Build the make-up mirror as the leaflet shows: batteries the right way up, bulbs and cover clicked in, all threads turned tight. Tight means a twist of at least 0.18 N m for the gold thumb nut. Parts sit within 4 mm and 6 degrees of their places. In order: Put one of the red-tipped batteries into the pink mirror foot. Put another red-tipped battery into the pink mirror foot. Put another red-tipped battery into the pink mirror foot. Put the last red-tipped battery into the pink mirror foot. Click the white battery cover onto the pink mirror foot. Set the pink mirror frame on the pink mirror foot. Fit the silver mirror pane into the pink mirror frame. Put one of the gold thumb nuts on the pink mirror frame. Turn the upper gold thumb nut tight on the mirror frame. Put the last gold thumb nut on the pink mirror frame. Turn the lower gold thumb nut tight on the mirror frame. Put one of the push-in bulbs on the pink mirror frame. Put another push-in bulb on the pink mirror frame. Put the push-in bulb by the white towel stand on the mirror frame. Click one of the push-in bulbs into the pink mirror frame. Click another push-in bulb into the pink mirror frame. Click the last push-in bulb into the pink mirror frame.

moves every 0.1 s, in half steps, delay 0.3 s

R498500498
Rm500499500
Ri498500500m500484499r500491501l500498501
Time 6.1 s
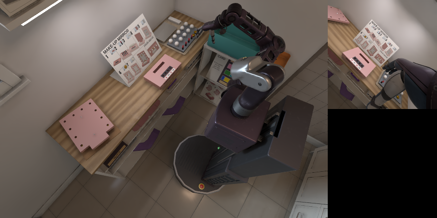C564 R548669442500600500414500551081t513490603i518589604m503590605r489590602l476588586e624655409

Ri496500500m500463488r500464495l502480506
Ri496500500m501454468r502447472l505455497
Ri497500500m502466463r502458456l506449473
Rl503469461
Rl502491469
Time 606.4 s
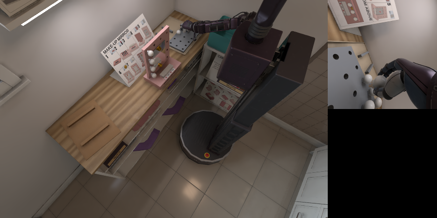C564 R527722527487578561414460532027t513518605i521557605m505558605r492536547l482535543e614673474

R477472418533482515500e514540455
R476472420533482515500e510536457
R476474420533482515500e506536456
R476472420533484515500e503532460
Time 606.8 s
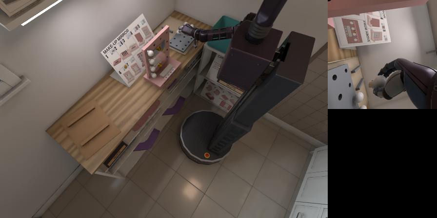C564 R521714510472560574416447511027t513518605i521557605m505558605r492536547l482535543e618681465

R476472420533484515500
R476474422531482515500
R475474420531482515500
R474472422533482515500
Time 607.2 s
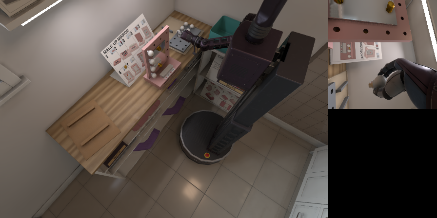C564 R516708494457538582422438488027t513518605i521557605m505558605r492536547l482535543e618688457

R474472424533482515500
R476472424531482515500
R476472424531482515500
R476472424533482515500
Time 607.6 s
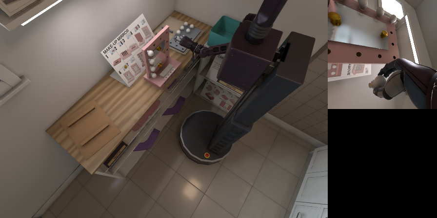C564 R511701477444513582432436463027t513518605i521557605m505558605r492536547l482535543e616691454

R474472426531484513500
R474472426531484513500
R474472426533482515500
R474472426533482515500
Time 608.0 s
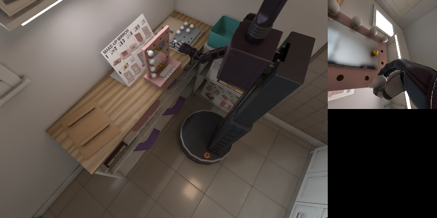C564 R506694461434489574445441441027t513518605i521557605m505558605r492536547l482535543e611693453

R474472426533482513500
R472472429531482513500
R462474445529484512500
R451478466525486510500
